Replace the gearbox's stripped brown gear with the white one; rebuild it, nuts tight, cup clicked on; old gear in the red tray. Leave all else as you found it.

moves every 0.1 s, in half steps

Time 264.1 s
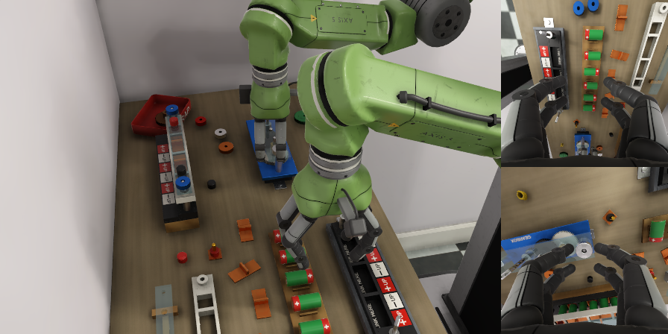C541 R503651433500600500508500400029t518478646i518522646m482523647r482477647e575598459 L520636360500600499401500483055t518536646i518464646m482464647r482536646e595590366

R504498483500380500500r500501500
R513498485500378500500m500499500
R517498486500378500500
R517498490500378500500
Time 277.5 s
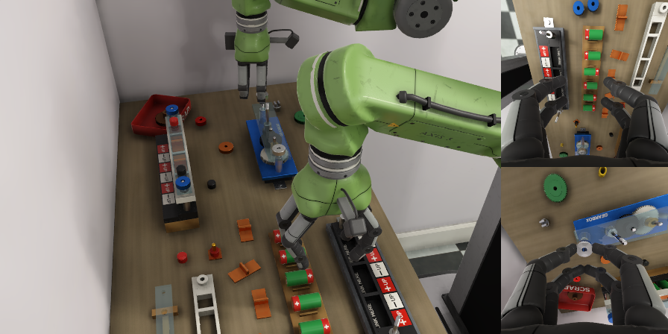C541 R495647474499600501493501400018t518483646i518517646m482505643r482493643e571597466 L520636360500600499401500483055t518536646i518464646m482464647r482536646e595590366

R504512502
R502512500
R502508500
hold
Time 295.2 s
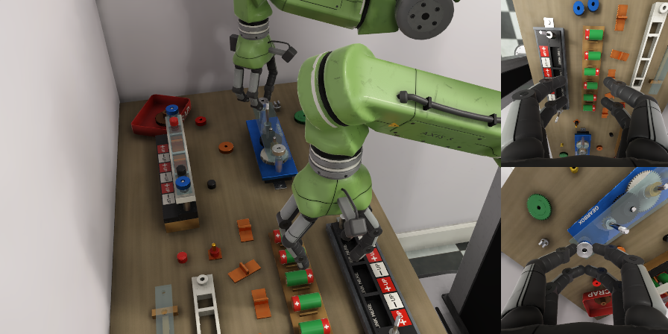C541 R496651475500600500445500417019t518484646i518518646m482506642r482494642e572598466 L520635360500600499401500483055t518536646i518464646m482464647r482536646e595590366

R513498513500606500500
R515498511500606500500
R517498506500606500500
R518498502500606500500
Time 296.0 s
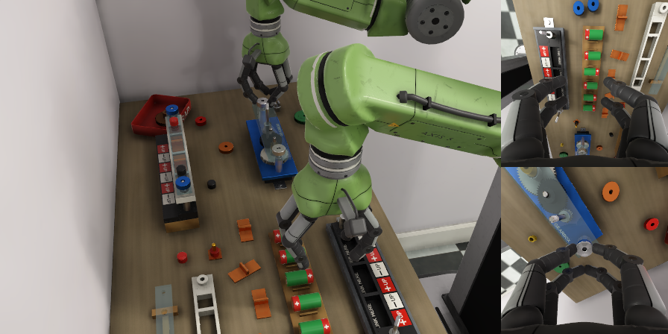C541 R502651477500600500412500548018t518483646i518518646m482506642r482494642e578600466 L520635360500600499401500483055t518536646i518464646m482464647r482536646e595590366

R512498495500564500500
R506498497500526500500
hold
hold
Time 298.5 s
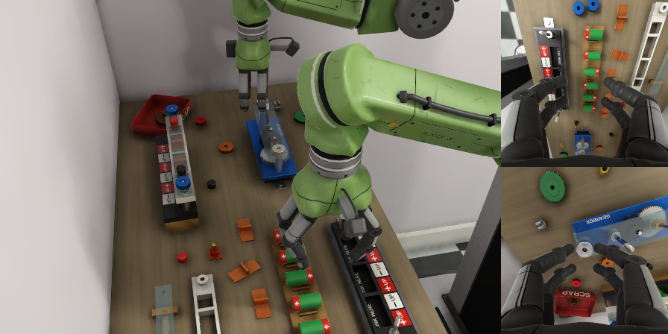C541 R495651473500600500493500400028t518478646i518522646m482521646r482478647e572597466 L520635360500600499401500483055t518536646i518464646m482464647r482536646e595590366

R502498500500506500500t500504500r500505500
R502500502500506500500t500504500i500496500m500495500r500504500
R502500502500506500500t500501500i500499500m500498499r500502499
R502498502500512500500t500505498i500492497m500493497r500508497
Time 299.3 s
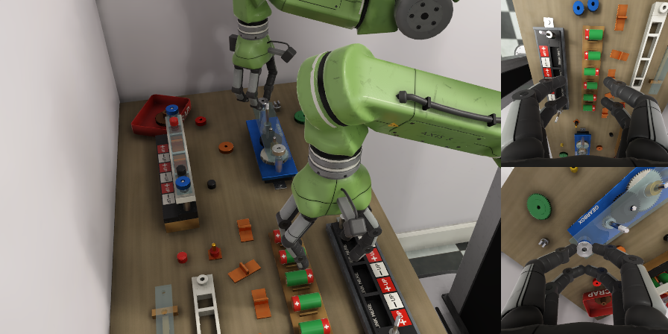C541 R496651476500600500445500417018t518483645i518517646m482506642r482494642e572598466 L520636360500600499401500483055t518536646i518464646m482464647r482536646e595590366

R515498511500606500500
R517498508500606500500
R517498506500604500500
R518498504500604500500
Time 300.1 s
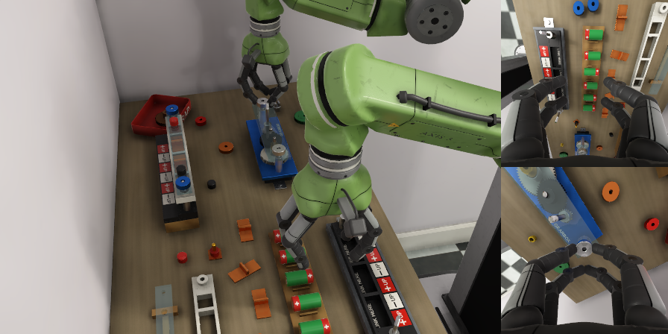C541 R502651477500600500413500549018t518483646i518517646m482506642r482494642e578600466 L520636360500600499401500483055t518536646i518464646m482464647r482536646e595590366

R512498495500564500500
hold
hold
hold
Rt500506498i500491497m500497499r500504499
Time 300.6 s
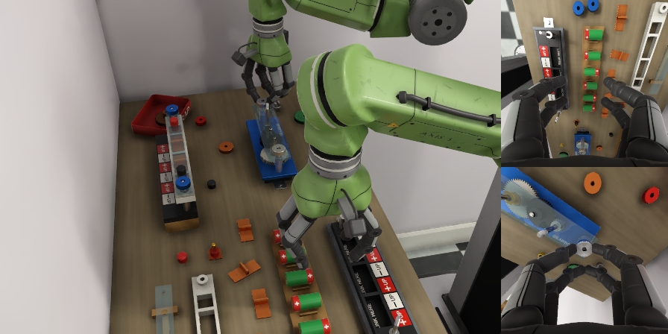C541 R503651476500600500430500571018t518483646i518517646m482506642r482494642e579600466 L520636360500600499401500483055t518536646i518464646m482464647r482536646e595590366

R502498502500488500500t500501500i500499500m500499500r500501500
R496498504500452500500t500499500i500501500m500501500r500499500
R493500507500416500500t500498500i500501500m500502500r500498500
R487500507500398500500t500498500i500502500m500502500r500498500
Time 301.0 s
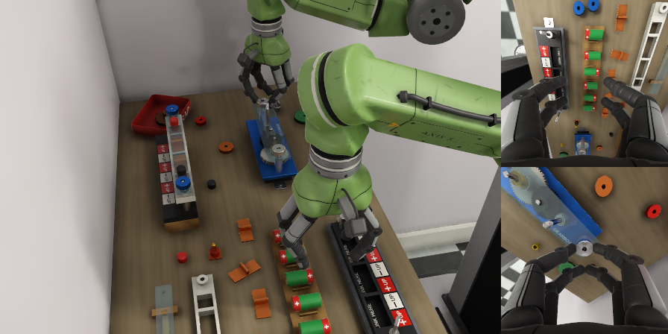C541 R502651477500600500412500547022t519481646i518519646m482508643r482493643e577600466 L520635360500600499401500483055t518536646i518464646m482464647r482536646e595590366

R484500504500394500500t500497500i500502500m500503500r500497500
R484498500500392502500i500502499
R486498497500392502500t500499499m500504500r500496500
R487498495500392500500t500499500i500501500m500508502r500492502
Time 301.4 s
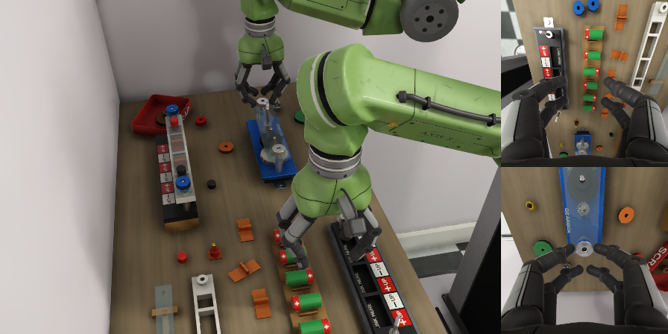C541 R499651477500600500403500474027t519479646i518522646m482511643r482490643e575599466 L520636360500600499401500483055t518536646i518464646m482464647r482536646e595590366

R487498491500392500500m500509503r500490503
R489498489500392500500i500500501m500508503r500491503
R491498487500394500500m500506502
R495498486500394500500r500497501
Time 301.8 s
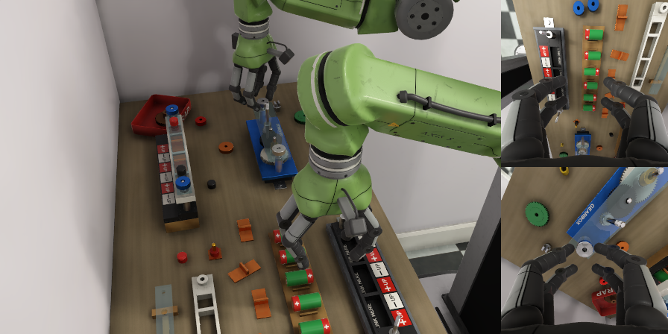C541 R496651475500600500448500415028t519478646i518522646m482520646r482480646e572598466 L520635360500600499401500483055t518536646i518464646m482464647r482536646e595590366

R496498484500400502500
R499498490500434502500
Rr500499500
R504500500500496500500
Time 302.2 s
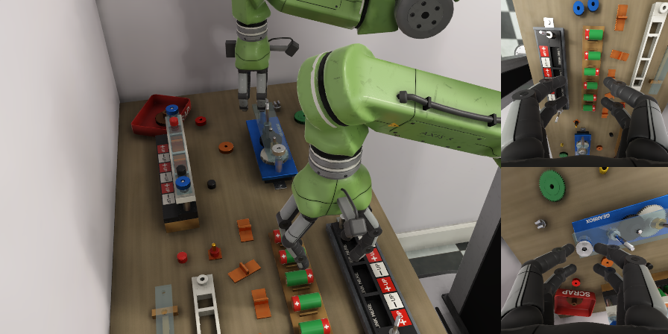C541 R495651473500600500493500400028t519478646i518522647m482522646r482479646e572597466 L520635360500600499401500483055t518536646i518464646m482464647r482536646e595590366

hold
Rt500502500i500497500m500498500r500502500
R502498500500504500500t500504500i500495500m500496500r500504500
R502498500500506500500i500495500
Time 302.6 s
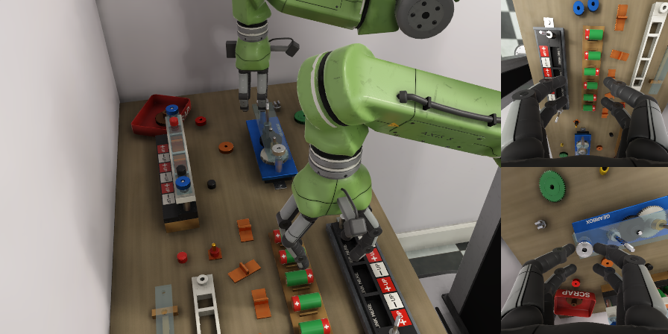C541 R495651473500600500493500400024t519480646i518520647m482520646r482480646e572597466 L520635360500600499401500483055t518536646i518464646m482464647r482536646e595590366

R502498500500506500500t500504500i500496500m500496500r500504500
R502498502500506500500t500501500i500497499m500498500
R502498502500506500500t500506498i500490496m500492497r500508497
R502498502500512500500t500511495i500483493m500486494r500514494
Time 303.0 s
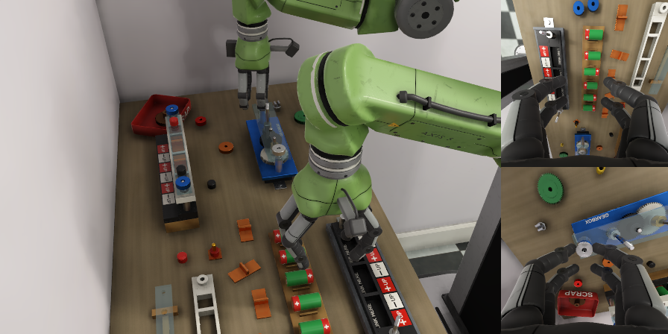C541 R495651474500600500488500401021t518481646i518518647m482516646r482484646e572597466 L520635360500600499401500483055t518536646i518464646m482464647r482536646e595590366

R503498508500544500500t500512495i500482492m500485494r500515494
R505498512500580500500t500513496i500481493m500489496r500511496
R509498513500600500500t500512496m500494498
R511498513500604500500
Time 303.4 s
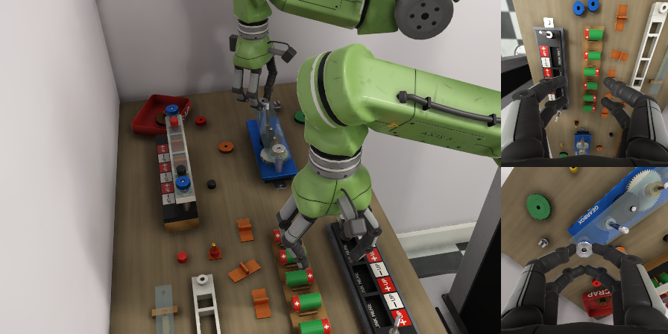C541 R496651475500600500445500417018t518483646i518517646m482506642r482494642e572598466 L520636360500600499401500483055t518536646i518464646m482464647r482536646e595590366

R513498513500606500500
R515498511500606500500
R517498506500604500500
R518498504500604500500
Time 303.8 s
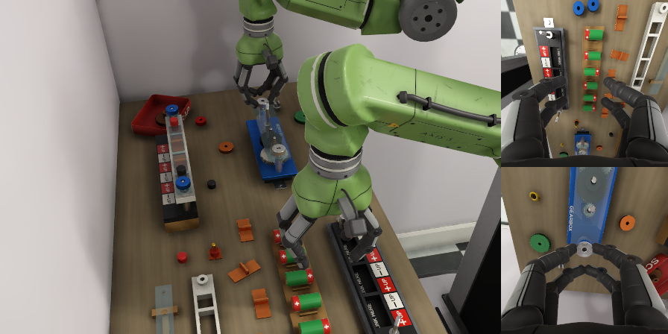C541 R499651477500600500403500476018t518483646i518517647m482506642r482494642e575599466 L520636360500600499401500483055t518536646i518464646m482464647r482536646e595590366

R518498500500606500500
R518500498500606500500
R518500494500606500500
R517498492500598500500
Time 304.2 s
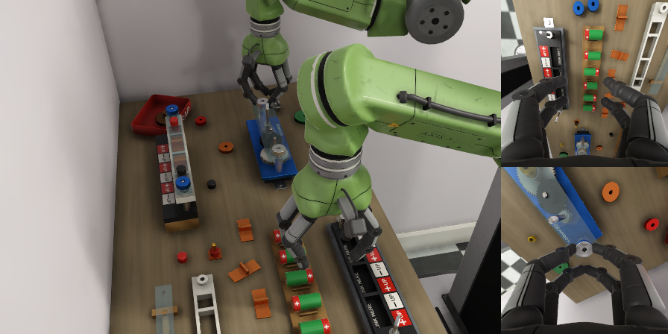C541 R502651477500600500413500549018t519483646i518517647m482506642r482494642e578600466 L520635360500600499401500483055t518536646i518464646m482464647r482536646e595590366

R512498495500564500500
hold
hold
hold
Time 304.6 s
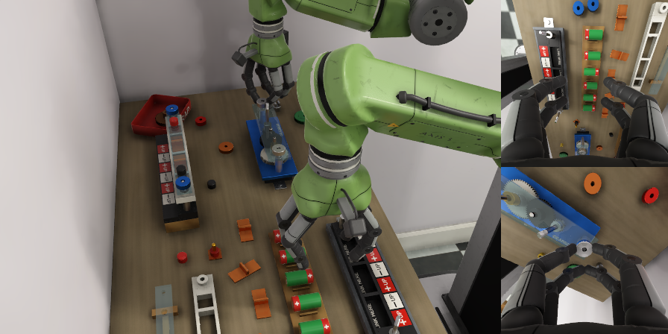C541 R503651476500600500430500571018t519483646i518517647m482506642r482494642e579600466 L520636360500600499401500483055t518536646i518464646m482464647r482536646e595590366

R504500502500496500500t500506498i500490497m500497499r500503499
R502500502500488500500t500499500i500499500m500499500r500501500
R498500504500454500500i500501500m500501500r500499500
R493500507500418500500t500498500i500502500m500502500r500498500
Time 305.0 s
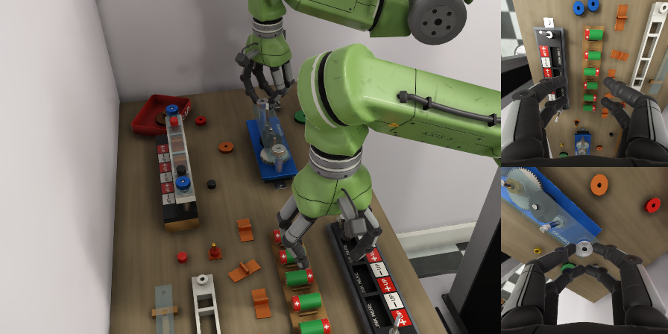C541 R503651477500600500417500555021t519482646i518519647m482507643r482493643e578600466 L520635360500600499401500483055t518536646i518464646m482464647r482536646e595590366

R489498507500396500500t500498500i500502500m500502500r500498500
R484498504500392500500t500497500i500502500m500503500r500497500
R484498500500392500500i500503499m500503500r500497500
R486498497500392500500i500502499
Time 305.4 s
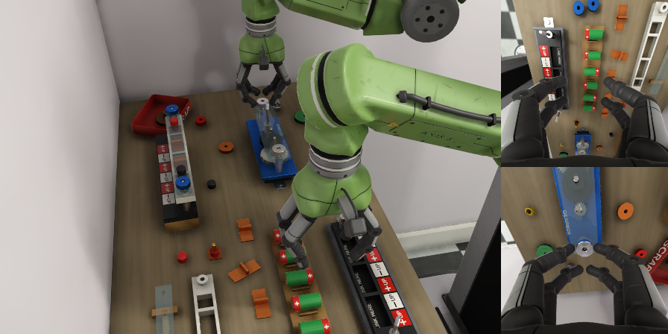C541 R499651478500600500401500483027t519479646i518522647m482510643r482490643e575599466 L520636360500600499401500483055t518536646i518464646m482464647r482536646e595590366

R485498495500392500500i500501500m500507502r500492502
R487498491500394500500m500509503r500491503
R489498489500394502500m500509503r500491503
R491498487500394502500t500499500m500506502r500494502
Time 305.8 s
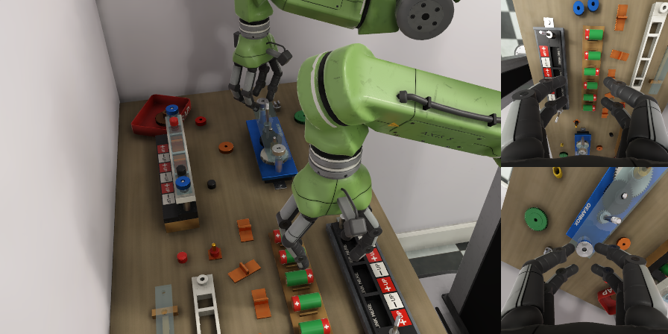C541 R496651476500600500440500420028t519478646i518523647m482519646r482481646e572598466 L520635360500600499401500483055t518536646i518464646m482464647r482536646e595590366

R495498486500392500500m500504501r500496501
R496498484500400500500
R501500490500436500500
R502500496500474500500
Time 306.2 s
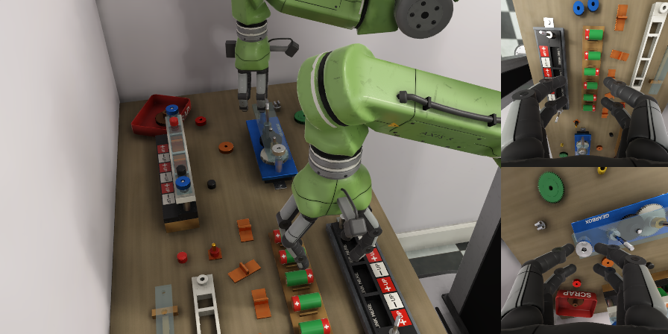C541 R495651473500600500493500400029t519478646i518523647m482522646r482478646e572597466 L520636360500600499401500483055t518536646i518464646m482464647r482536646e595590366

hold
hold
R502498500500504502500t500502500i500496499m500498500r500502500
Rt500505500i500494499m500496500r500504500
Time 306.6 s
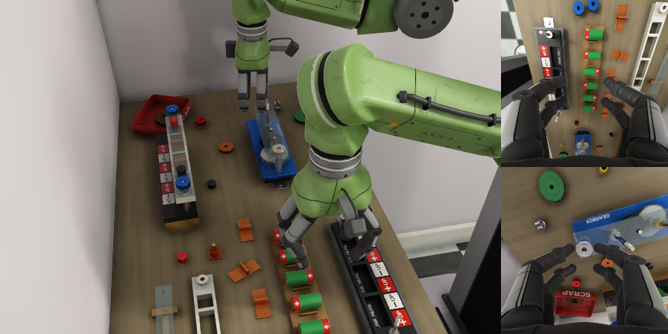C541 R495651473499600500492500400026t519479646i518521647m482521646r482479646e572597466 L520635360500600499401500483055t518536646i518464646m482464647r482536646e595590366

R502498500500506500500
R502498502500506500500t500505500i500496500m500496500r500504500
R502498502500506500500t500502499i500497499
R502498502500512500500t500506497i500490496m500492497r500508497
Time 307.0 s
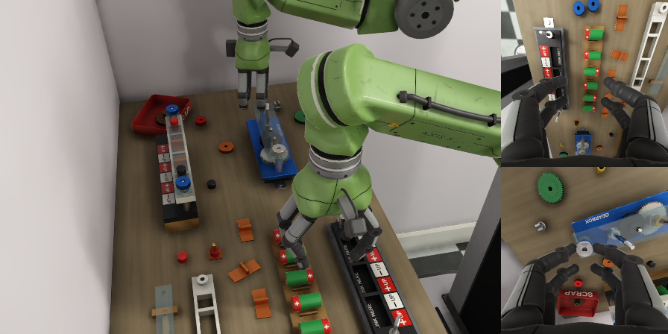C541 R495651474500600500488500401021t519481647i518519647m482517646r482483646e572597466 L520635360500600499401500483055t518536646i518464646m482464647r482536646e595590366

R505500506500544500500t500511495i500483493m500486494r500514494
R507498511500580500500t500510496i500484494m500488495r500512495
R510498515500600500500t500506498i500491497m500499499r500501499
R511498513500604500500t500507498i500489497m500502501r500499501
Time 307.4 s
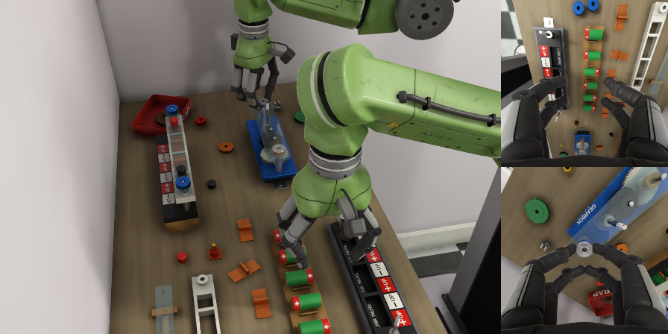C541 R496651476500600500438500422020t519482646i518518646m482508642r482492642e572598466 L520636360500600499401500483055t518536646i518464646m482464647r482536646e595590366

R515498511500606500500t500508497i500487495m500499500r500501500
R517498510500606500500t500509497i500485495m500497499r500504499
R517498506500606500500t500511496i500483493m500495498r500505498
R518498504500604500500i500482493m500495498r500505498
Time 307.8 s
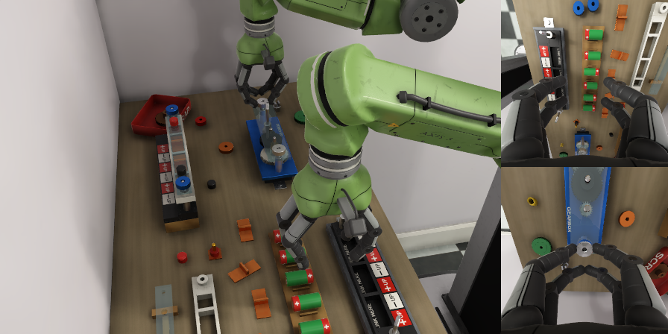C541 R499651477500600500401500485019t519483646i518518646m482507642r482494642e575599466 L520636360500600499401500483055t518536646i518464646m482464647r482536646e595590366

R518498500500604500500
R520498498500606500500
R518498494500606500500
R515498492500598500500
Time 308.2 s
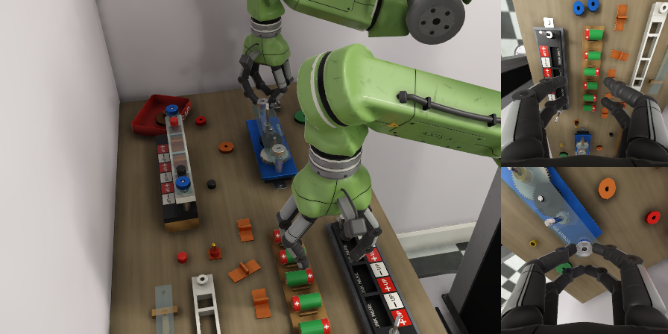C541 R502651477500600500417500556019t519483646i518518646m482506642r482494642e578600466 L520636360500600499401500483055t518536646i518464646m482464647r482536646e595590366

R512498495500562500500
R506498497500526500500
hold
hold
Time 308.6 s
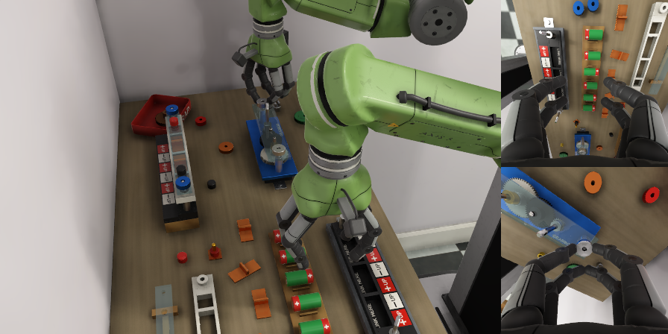C541 R503651476500600501430500571019t519483646i518518646m482506642r482494642e579600466 L520636360500600499401500483055t518536646i518464646m482464647r482536646e595590366

R502498500498496500500t500508497i500487495m500497499r500503499
R502498502498488500500t500503499i500495498m500499499r500501499
R496498504500454500500t500499500i500501500m500501500r500499500
R493498507500418502500t500499500i500501500m500501500r500499500
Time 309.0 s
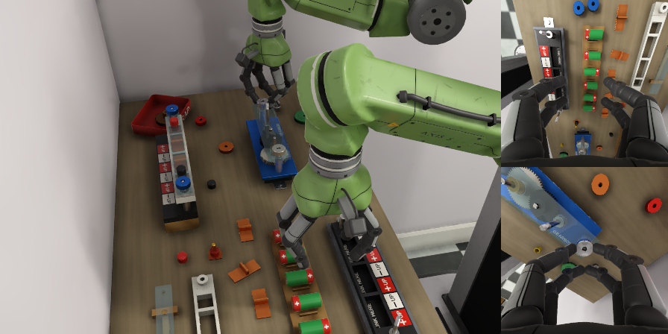C541 R502651477500600500416500554021t519482646i518519646m482507642r482493642e578600466 L520635360500600499401500483055t518536646i518464646m482464647r482536646e595590366

R486498505500398502500t500498500i500502500m500502500r500498500
R486500503500394500500t500497500i500502500m500503500r500497500
R484500500500392500500t500497500i500502500
R486498497500392500500
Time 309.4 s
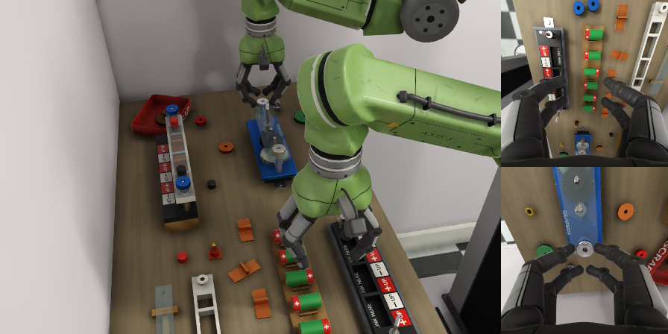C541 R499651477500600500402500483027t519479646i518521646m482510642r482490642e575599466 L520636360500600499401500483055t518536646i518464646m482464647r482536646e595590366

R485498495500394502500m500506502r500493502
R487498493500394502500m500509503r500491503
R489498489502394500500m500509503r500491503
R491498487502392500500m500507502r500493502
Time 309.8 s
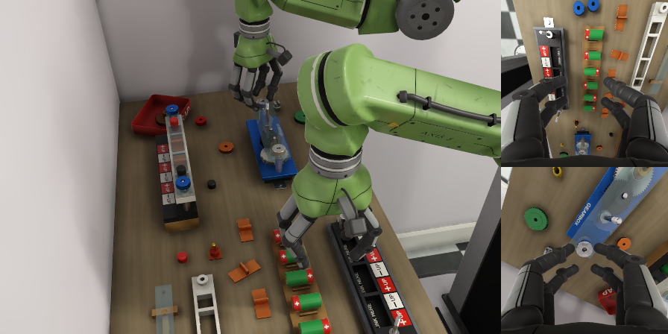C541 R496651476500600500440500420028t519478646i518522646m482518645r482482645e573598466 L520635360500600499401500483055t518536646i518464646m482464647r482536646e595590366

R494498484500392500500
R499498486500400500500m500503501r500497501
R499498490500436500500
Rm500501501
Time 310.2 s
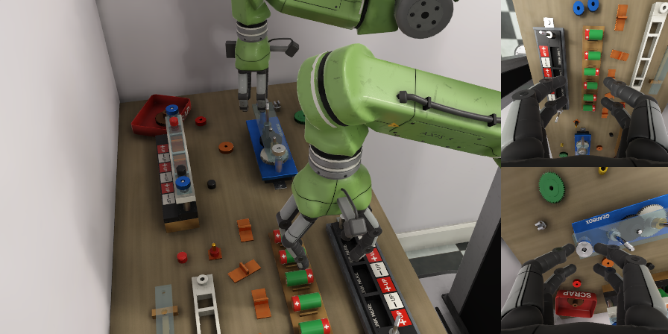C541 R495651473500600500493500400028t519478646i518522646m482522646r482478646e572597466 L520635360500600499401500483055t518536646i518464646m482464647r482536646e595590366

hold
R502498500500500502500
hold
hold
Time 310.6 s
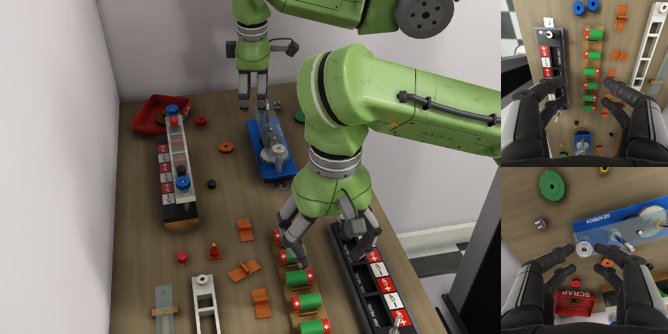C541 R495651473500600500493500400028t519478646i518522646m482522647r482478646e572597466 L520635360500600499401500483055t518536646i518464646m482464647r482536646e595590366

R502498500500502500500t500502500i500498500m500497500r500502500
R502498502500506500500t500504500i500495500m500495500r500504500
R502498502500506500500m500495500r500504500
R502500502498506500500t500504500i500495500m500495500r500504500
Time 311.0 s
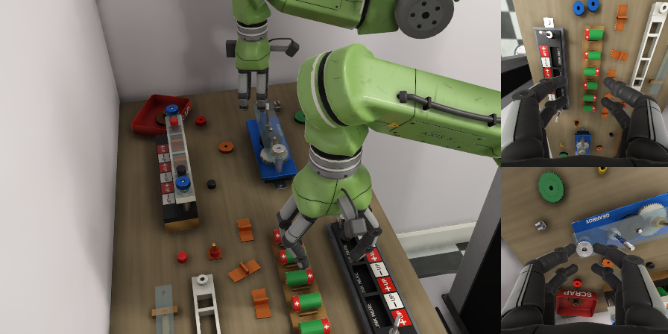C541 R495651474500600500490500400022t519481646i518519647m482518647r482482646e572597466 L520635360500600499401500483055t518536646i518464646m482464647r482536646e595590366

R502500500500506500500t500501500i500497499m500497499r500502499
R502500502500512500500t500505498i500491497m500492497r500507497
R505500506500544500500t500509496i500485494m500487494r500513495
R505498512500580500500t500511496i500484494m500487495r500513495
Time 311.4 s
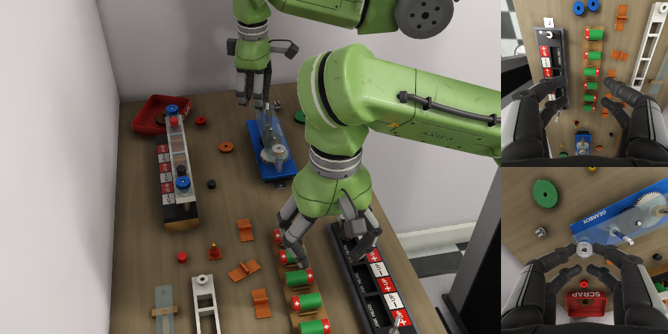C541 R496651474500600500469500405020t519482646i518518646m482508643r482491643e572597466 L520636360500600499401500483055t518536646i518464646m482464647r482536646e595590366

R510498515500600500500t500511496i500483493m500490496r500510496
R512498515500604500500t500512496i500482493m500493498r500507498
R513498513500606500500
R515498511500606500500i500481493
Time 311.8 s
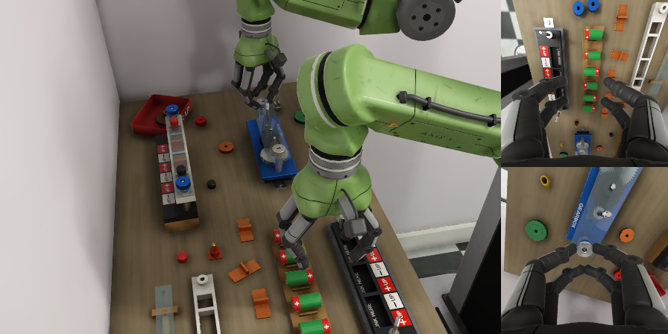C541 R498651477500600500413500450019t519483646i518518646m482505643r482493643e573598466 L520636360500600499401500483055t518536646i518464646m482464647r482536646e595590366

R517498506500604500500m500494497
R518498504500604500500
R518498502500604500500
R518498498500606500500
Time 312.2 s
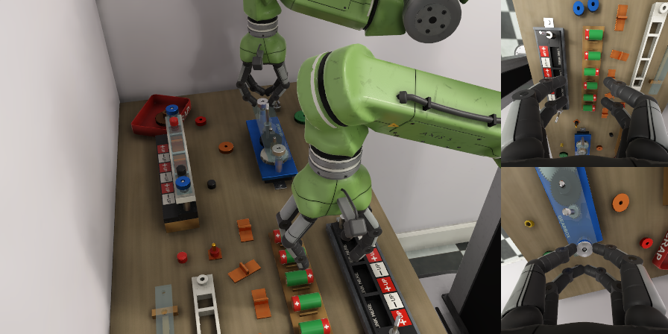C541 R501651477500600500402500522019t519483646i518518646m482505643r482493643e576599466 L520636360500600499401500483055t518536646i518464646m482464647r482536646e595590366

R518498496500604500500
R518498494500598500500
R512500495500564500500
hold
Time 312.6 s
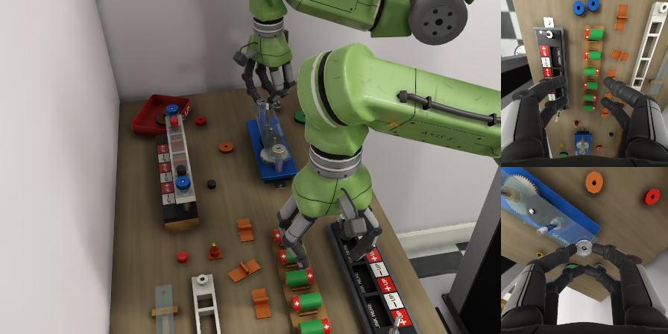C541 R503651477500600500429500570018t518483646i518517646m482505643r482493643e579600466 L520635360500600499401500483055t518536646i518464646m482464647r482536646e595590366

R502498498500504500500t500510496i500485494m500497498r500504498
Rt500511495i500484493m500495497r500505497
Rt500509497i500487495m500495498r500505498
R502498500500498500500t500503499i500495499m500498500r500502500
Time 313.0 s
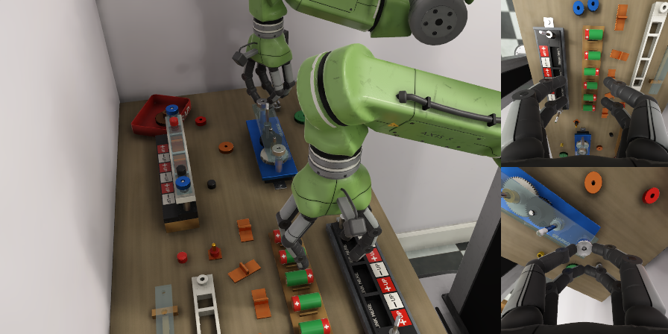C541 R503651476500600500429500570018t518483646i518517646m482506643r482493643e579600466 L520636360500600499401500483055t518536646i518464646m482464647r482536646e595590366

R502498502500490500500t500499500i500501500m500500501r500499500
R496500504500456500500t500499500i500501500m500501500r500499500
R491500507500418500500t500498500i500502500m500502500r500498500
R486498505500398500500t500498500i500502500m500503500r500498500
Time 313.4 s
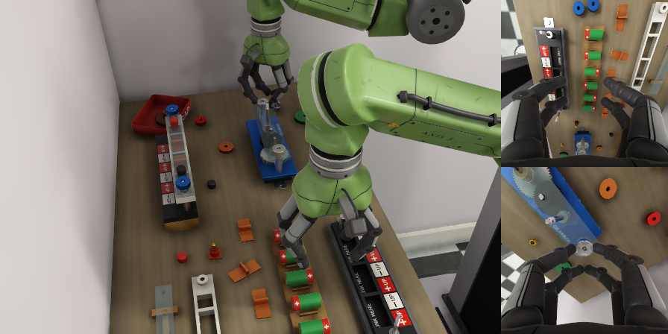C541 R502651477500600500408500538023t518480646i518520647m482507643r482491643e578600466 L520635360500600499401500483055t518536646i518464646m482464647r482536646e595590366

R486498503500394500500t500496500i500503500m500504500r500496500
R486498501500392500500t500498500i500503499
R486498497500392500500i500501500m500508501r500493501
R485498493500394500500m500509502r500492502
